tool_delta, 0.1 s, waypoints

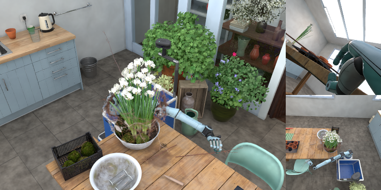R 580 1579 1317, 1 39 -92, 10 -91 -39, 13, tips 20 34 128, 21 78 130, 7 52 89, -12 48 79, -25 46 71. Camera 2360, 0 61 79, 100 0 0

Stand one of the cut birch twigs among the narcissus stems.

R500500500500500500493t500504500i500493500m500500500r500500500l500500500
